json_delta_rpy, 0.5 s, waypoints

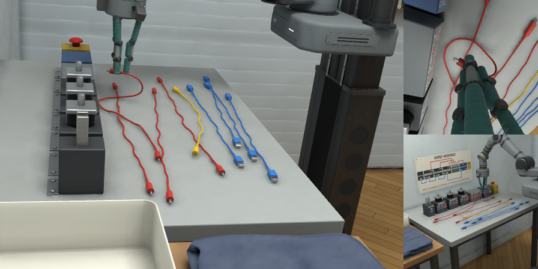R 610 87 95, 4 0 -100, -49 -87 -2, 18. Base. Camera 756 1503 495, -24 -90 -37, -97 22 10

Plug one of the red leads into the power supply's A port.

{"arm": {"position": {"x": 16.0, "y": 69.4, "z": -34.5}, "rotation": {"roll": 0.2, "pitch": 1.6, "yaw": 17.1}, "grip": 0.10}, "base": {"forward": 0.0, "left": 0.1, "turn_left": 0.0}}
